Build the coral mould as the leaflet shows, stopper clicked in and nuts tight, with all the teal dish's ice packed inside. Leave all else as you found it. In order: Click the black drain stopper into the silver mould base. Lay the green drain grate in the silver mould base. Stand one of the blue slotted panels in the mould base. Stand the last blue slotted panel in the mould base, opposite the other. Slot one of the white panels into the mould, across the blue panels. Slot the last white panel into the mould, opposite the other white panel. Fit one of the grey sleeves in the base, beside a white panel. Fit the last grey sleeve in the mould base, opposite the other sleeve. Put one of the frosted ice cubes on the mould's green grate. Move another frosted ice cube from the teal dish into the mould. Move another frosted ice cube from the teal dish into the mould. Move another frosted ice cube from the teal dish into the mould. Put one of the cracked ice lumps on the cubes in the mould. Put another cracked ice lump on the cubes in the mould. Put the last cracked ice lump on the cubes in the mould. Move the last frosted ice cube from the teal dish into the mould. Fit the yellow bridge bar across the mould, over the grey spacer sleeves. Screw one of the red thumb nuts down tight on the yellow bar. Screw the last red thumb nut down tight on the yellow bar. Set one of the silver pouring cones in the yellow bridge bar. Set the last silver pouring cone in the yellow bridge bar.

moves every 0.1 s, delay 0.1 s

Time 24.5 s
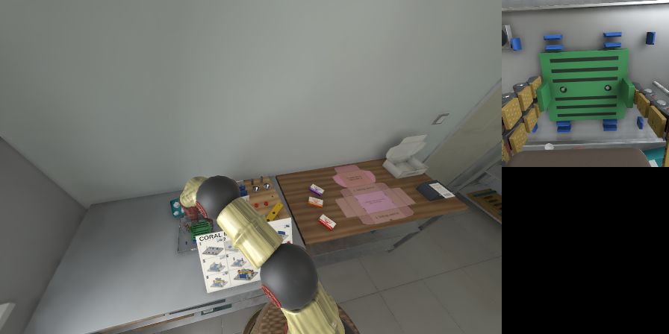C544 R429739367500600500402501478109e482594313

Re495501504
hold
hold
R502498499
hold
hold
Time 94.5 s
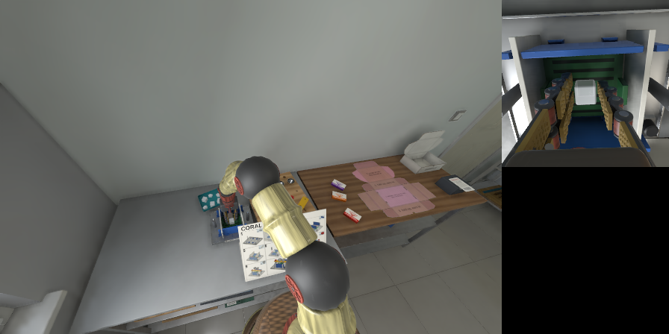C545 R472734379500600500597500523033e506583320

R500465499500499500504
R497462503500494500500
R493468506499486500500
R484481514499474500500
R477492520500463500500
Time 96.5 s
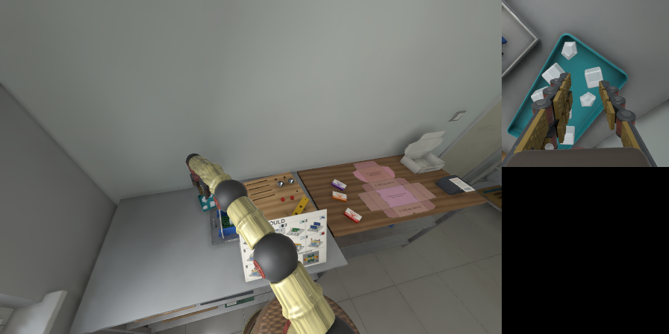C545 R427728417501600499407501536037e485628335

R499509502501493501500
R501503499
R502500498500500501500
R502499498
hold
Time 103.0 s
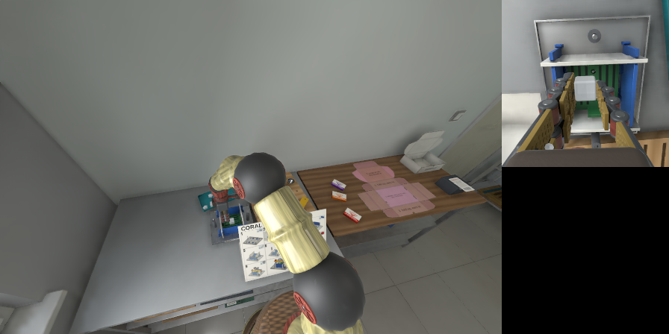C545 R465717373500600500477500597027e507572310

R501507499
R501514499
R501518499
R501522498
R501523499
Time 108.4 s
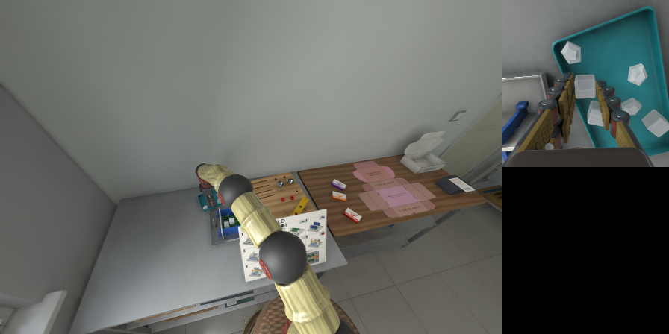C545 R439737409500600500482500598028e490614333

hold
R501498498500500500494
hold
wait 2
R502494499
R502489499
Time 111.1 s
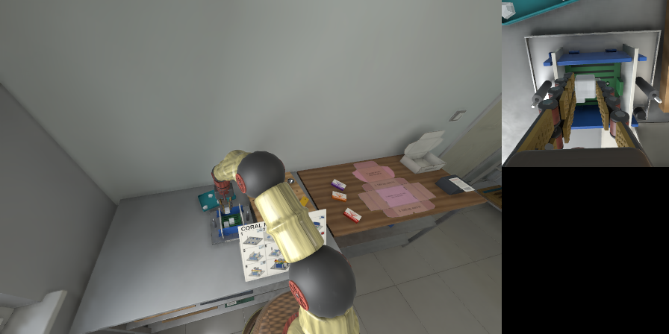C545 R467715385500600499597500523027e508576315

R501507499
R502514499
R501518500
R501523499
R501524499
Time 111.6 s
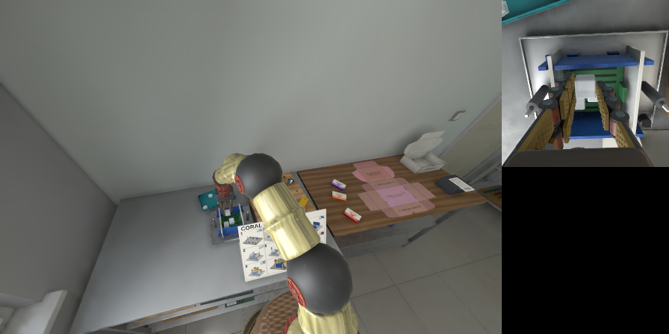C545 R467722385500600500597500523027e506580318

R501521499
R501515499
R501510499
R502506498
hold
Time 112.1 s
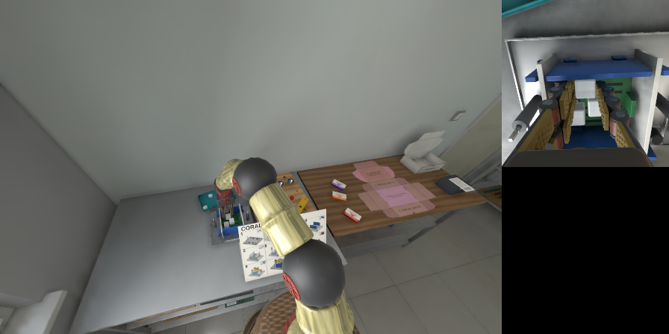C545 R467732385500600500597500523027e504586321

hold
hold
hold
R501498500500500500510
R501498499500500500506
R501497499
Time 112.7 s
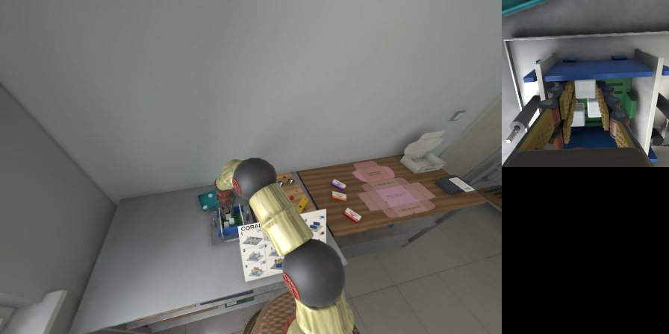C545 R467732385500600500597500523027e504586321

hold
R501498499
hold
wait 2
R501494499
R501488499
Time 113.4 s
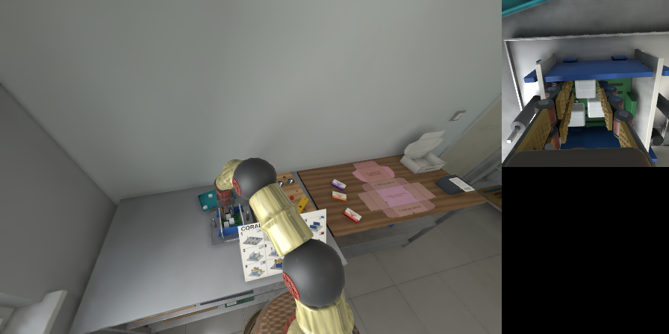C545 R467732385500600500597500523033e504586321

R501474499
R501463499
R501458500
R501461500500501500504
R496472508500503500500
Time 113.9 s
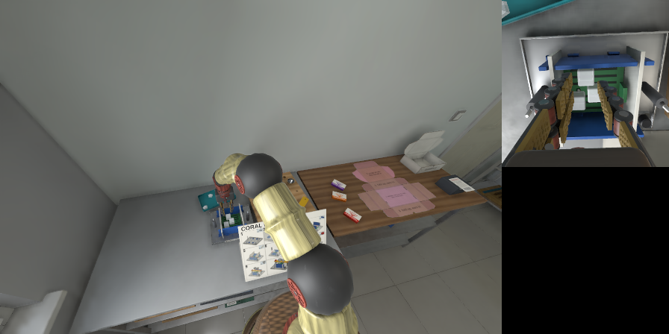C545 R467719385499600500597500523033e507578317

R490486518499506500500
R482502532499510499500
R476513545500513499500
R474525549500514500500
R474532547501514501500
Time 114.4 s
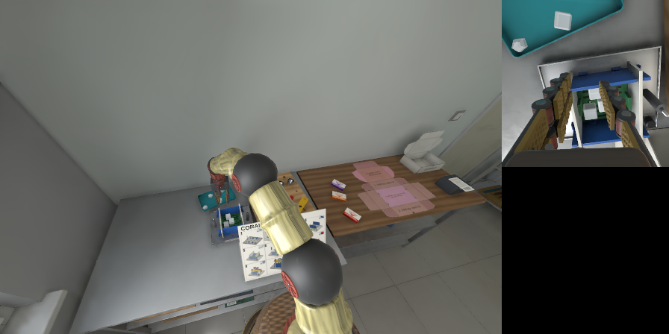C544 R459714398501600500600499509037e503585323

R480535537501512501500
R486533526501509501500
R493523513
R498511504502502501500
R500502500
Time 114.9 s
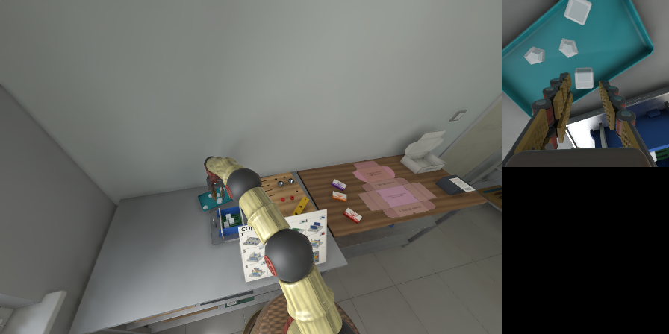C545 R450732415500600499600500490037e497611335

hold
hold
hold
hold
R502499500
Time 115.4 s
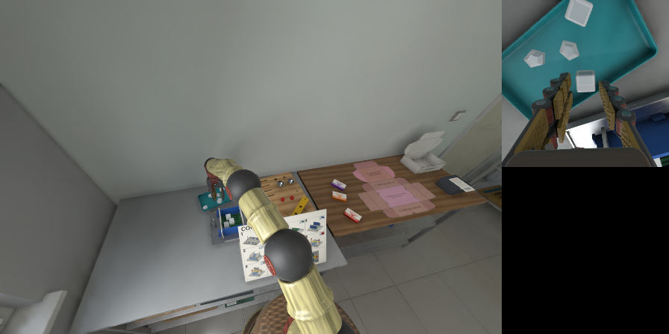C545 R449733416500600500599500490037e496611335

R502501499
R501506499
R501509499500500500485
R501508499
R501503499
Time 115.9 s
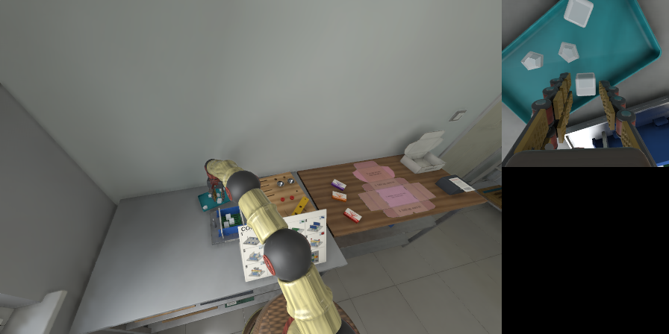C545 R449736416500600500599500490037e496614336

R501500498
hold
R502498498
hold
R502498499500500500494
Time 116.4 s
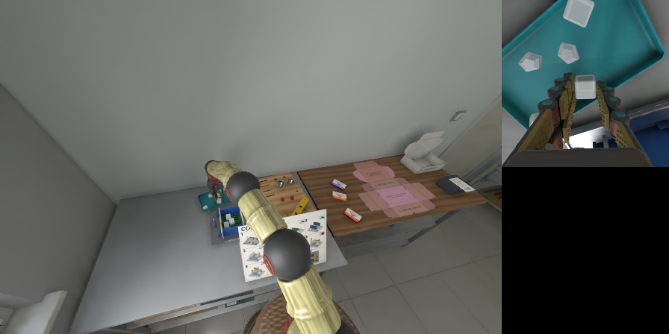C545 R449737416500600500599500490027e496614336

R501498499
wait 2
R501494499
R502487499
R502473499
R503460497500501500500
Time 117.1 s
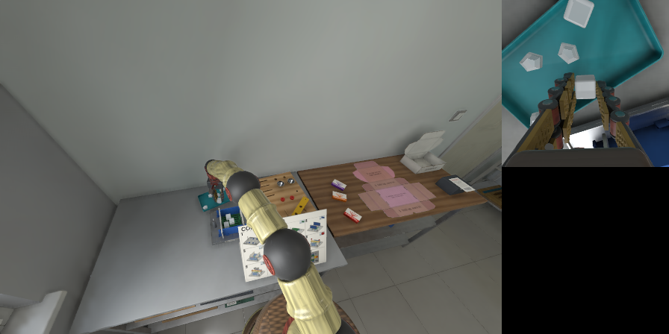C545 R450735416500600500599500490027e496613336

R507451492500507500500
R514453484500515500500
R524464473499527500500
R533477463499538500500
R539489457499545500500
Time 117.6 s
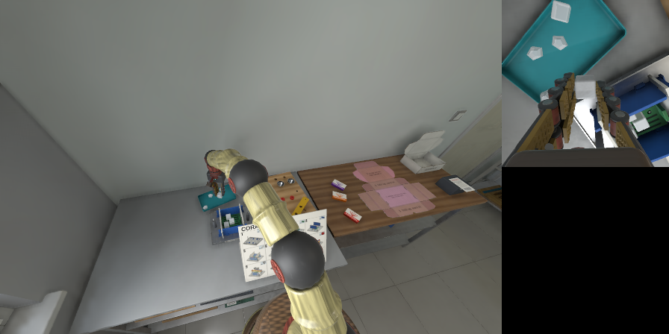C545 R455714410499600501595501468027e502593328

R541496455499547499500
R538500458499544499500
R533502463499538499500
R525502472499529499500
R518503480499521500500
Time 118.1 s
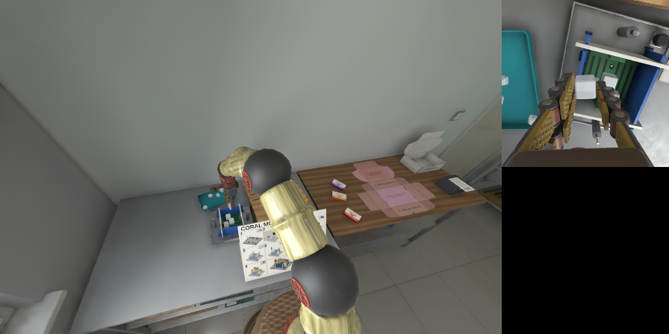C544 R474713389499600501543501410027e512575316

R510503489499512500500
R506503494499506500500
R503500498
R502499498
hold
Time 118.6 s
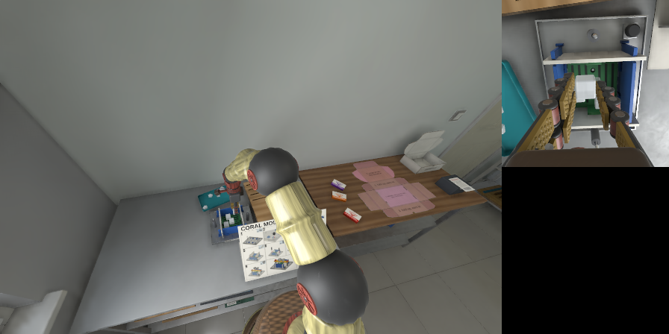C545 R479715383500600500522500403027e514573314

hold
hold
hold
R502502500
R502507500
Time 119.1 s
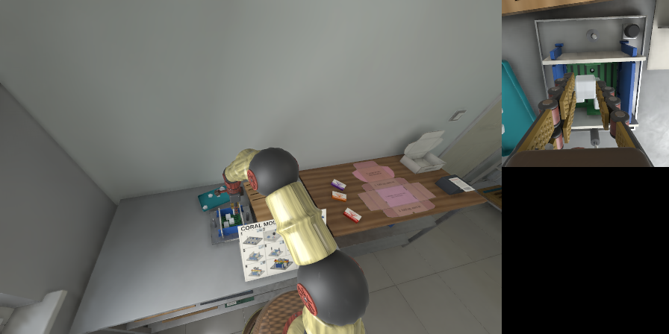C545 R479715383500600500523500403027e514573314

R502514499
R501518499
R501522499
R501523499501500500500
R501521499
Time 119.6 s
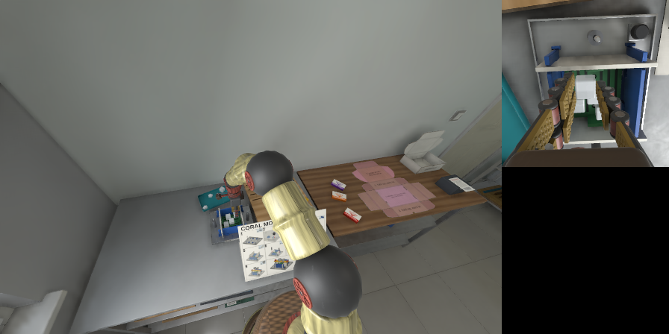C545 R479725384500600500523500403027e512578318

R501516498
R501510499
R501506499
hold
hold
